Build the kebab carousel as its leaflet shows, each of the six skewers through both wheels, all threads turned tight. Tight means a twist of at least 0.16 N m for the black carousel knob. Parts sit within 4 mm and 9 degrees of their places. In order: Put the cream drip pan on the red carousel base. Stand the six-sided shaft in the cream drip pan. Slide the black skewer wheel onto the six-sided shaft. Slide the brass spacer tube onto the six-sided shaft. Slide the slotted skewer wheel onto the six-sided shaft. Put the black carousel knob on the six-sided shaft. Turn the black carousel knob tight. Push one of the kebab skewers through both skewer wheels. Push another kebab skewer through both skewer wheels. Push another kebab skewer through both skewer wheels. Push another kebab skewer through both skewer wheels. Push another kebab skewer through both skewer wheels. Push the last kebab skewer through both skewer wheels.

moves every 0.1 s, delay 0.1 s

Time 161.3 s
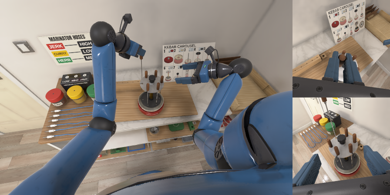C554 R542608363423549540546500589094e566643296 L497589380548566558577500436016e459615299

L500505500
L500505499
L500504499
hold
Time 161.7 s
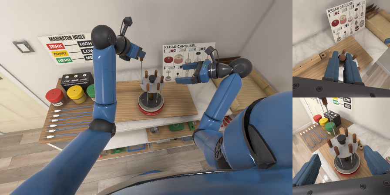C554 R542608363423549540546500589094e566643296 L497592379549566558577499436016e459616298

hold
L500511500
L500522500
L500532500
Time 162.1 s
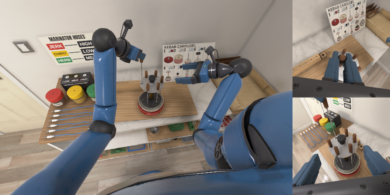C554 R542608363423549540546500589094e566643296 L497594380549566558577499436016e459618297

L500537499501500500500
L500540499
L500540499
L500540500500500501500
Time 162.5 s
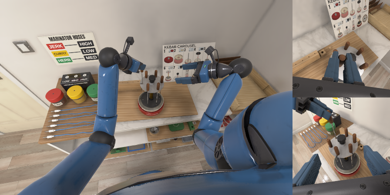C554 R542608363423549540546500589094e566643296 L497612380549565558577500436016e457627289

L500538500
L500532500
L499523499
L499512499
